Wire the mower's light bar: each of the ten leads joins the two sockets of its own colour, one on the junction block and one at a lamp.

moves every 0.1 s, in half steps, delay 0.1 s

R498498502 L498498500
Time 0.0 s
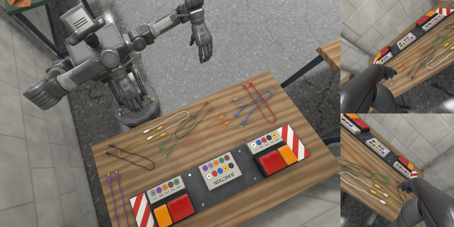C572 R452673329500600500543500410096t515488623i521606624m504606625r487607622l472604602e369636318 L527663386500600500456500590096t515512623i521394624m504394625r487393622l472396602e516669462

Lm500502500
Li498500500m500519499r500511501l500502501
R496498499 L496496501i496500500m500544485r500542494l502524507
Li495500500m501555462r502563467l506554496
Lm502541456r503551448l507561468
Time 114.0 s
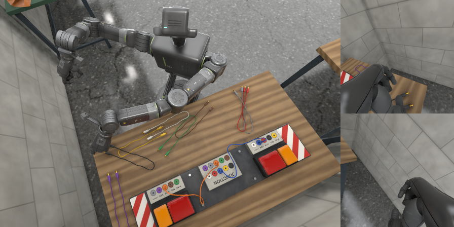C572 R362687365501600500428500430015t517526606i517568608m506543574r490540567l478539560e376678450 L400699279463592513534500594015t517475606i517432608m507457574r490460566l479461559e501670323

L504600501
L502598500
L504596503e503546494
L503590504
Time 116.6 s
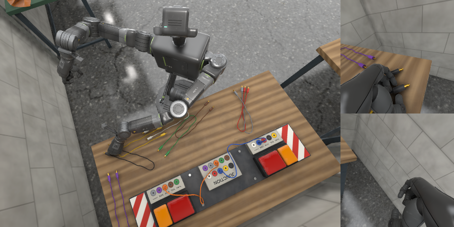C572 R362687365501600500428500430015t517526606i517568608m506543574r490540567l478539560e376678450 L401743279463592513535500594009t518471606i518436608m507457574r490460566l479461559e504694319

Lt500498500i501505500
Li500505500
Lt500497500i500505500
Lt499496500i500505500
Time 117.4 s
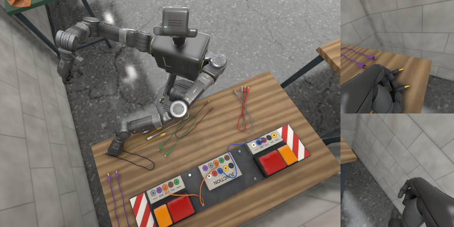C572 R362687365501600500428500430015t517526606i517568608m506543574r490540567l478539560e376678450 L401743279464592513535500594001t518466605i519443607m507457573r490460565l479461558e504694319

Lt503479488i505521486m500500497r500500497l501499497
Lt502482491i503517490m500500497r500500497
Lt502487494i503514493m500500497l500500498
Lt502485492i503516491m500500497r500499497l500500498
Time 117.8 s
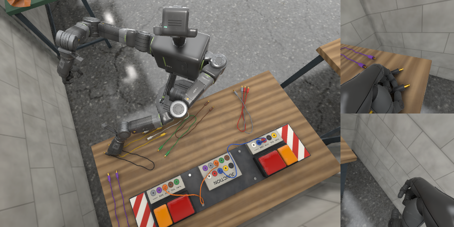C572 R362687365501600500428500430015t517526606i517568608m506543574r490540567l478539560e376678450 L401743279464592513535500594000t518465606i519443607m507457569r490460561l479460555e504694319

Lt502482489i504518488m500500497l500500498
L504498501t503478486i505522484m500500497r500499497l500499498
L504492503t504476484i506524482m500500497r500499497l500499498
L504484503t504473481i506525479m500499498
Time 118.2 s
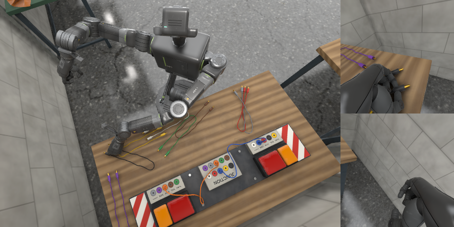C572 R362687365501600500428500430015t517526606i517568608m506543574r490540567l478539560e376678450 L401743279464592513535500594000t518465606i519444607m507457565r490459558l478460553e504694319

L504468501t503477485i505523483m500499498r500499498l500499498
L508454499t503481488i505519487m500499498r500499498
L516440498t502485491i503516490m500499497l500499498e514464484
L527434497t502488493i503513492m500499498r500499499l500499499
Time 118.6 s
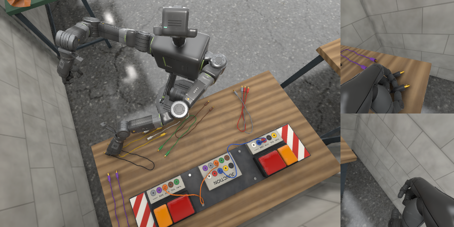C572 R362687365501600500428500430015t517526606i517568608m506543574r490540567l478539560e376678450 L402737279463592513535500594001t518465606i519443608m507455562r490458555l478459550e506689317

L541424493499504494500m500499500l500499500
L556420491496508487500t502486493i503515491m500500501
L572422489492512481500r499499501
L582430487491514477500t502483491i504517489e554448473
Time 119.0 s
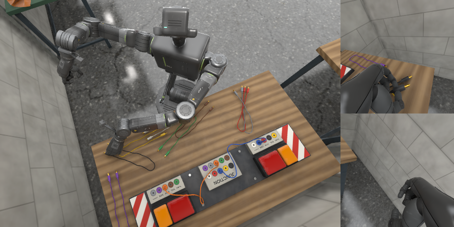C572 R362687365501600500428500430015t517526606i517568608m506543574r490540567l478539560e376678450 L409724278468594513537500593001t518465606i518443608m507454561r490457555l478458550e513682312

L593436484489516474500t502480488i504520486m500500501l501501501e558448473
L597444485487516474500t503478486i505522484e559452478
L599452485485516474500t504476483i506524481
L603456483485516474500t504473481i506525479
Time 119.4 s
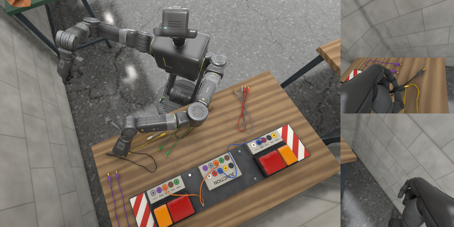C572 R362687365501600500428500430015t517526606i517568608m506543574r490540567l478539560e376678450 L428711275485599508546500589001t518465606i519444608m507455562r489456556l478458551e525672306

L605466482485516474500
L605466482485518476500
L605472484483518476500e574468492
L607474484483516476500
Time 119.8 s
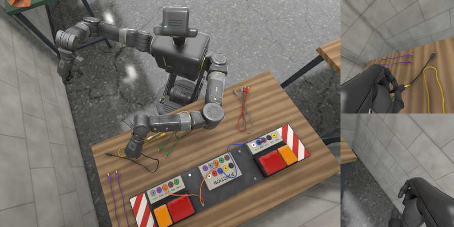C572 R362687365501600500428500430015t517526606i517568608m506543574r490540567l478539560e376678450 L452703270505600496558501581001t518465606i519443608m507455563r489456556l478458551e545664303

L607478484483516476500
L609482482483516478500
L609484482481516477500t504476483i506524480
L609486484481514479500t503479486i505522484m500500499r500500499e586488509
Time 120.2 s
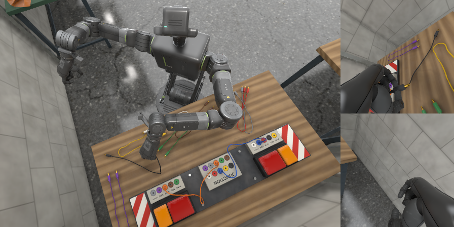C572 R362687365501600500428500430015t517526606i517568608m506543574r490540567l478539560e376678450 L475699266520596481567500574001t518465606i519443608m507455563r489456556l478458551e562661303

L609488484481516479500t503478485i505523483e589492514
L609492484479516479500t503480487i505521485e590500518
L611496482478516481500t502480488e594508523
L609498484478516481500t502484491i504517489l500499499e597512529
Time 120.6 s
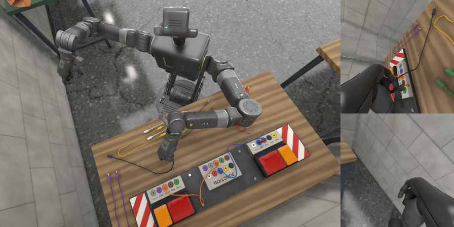C572 R362687365501600500428500430015t517526606i517568608m506543574r490540567l478539560e376678450 L495697263530589466574500567001t518465606i519443608m507455562r490456556l478458551e577661305

L611500484478516481500t501488494i503513492e594516535
L613504485476516481500
L611504482476516485500l500500501
L611508484476516485500
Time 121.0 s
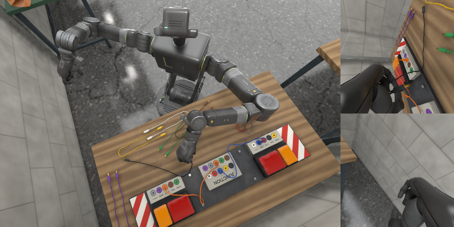C572 R362687365501600500428500430015t517526606i517568608m506543574r490540567l478539560e376678450 L518697258536578449582500558001t518466606i518443608m507455562r490456555l478457550e597664313

L613510483474516484500
L611514484474516484500
L611520484474516486500
L609524484474516486500
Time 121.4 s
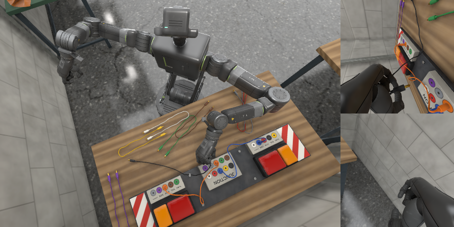C572 R362687365501600500428500430015t517526606i517568608m506543574r490540567l478539560e376678450 L541699254537563431588500548001t518466606i518443608m507455562r490456555l477458551e617674326

L611530482472516486500
L605534484471516488500
L595540484475514491500
L578546486481510493500
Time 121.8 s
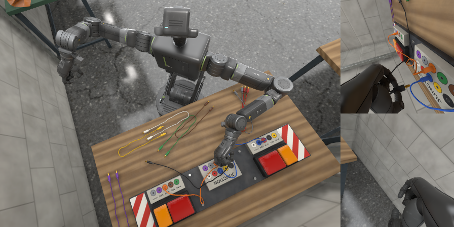C572 R362687365501600500428500430015t517526606i517568608m506543574r490540567l478539560e376678450 L563704251533544417593500537001t518466606i518443608m507455562r490456555l477458551e631684346

L554550491490506497500e515516542
Re498502498 L533550494e507514523
L514530498
L504508499
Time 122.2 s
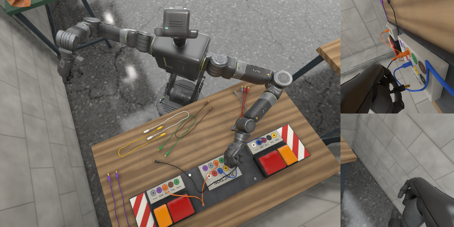C572 R362687365500600500428500430015t517526606i517568608m506543574r490540567l478539560e376679450 L576715248530536412595500532001t518466606i518443608m507455562r490456555l477458551e635688356

hold
hold
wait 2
L498498500
L494498497
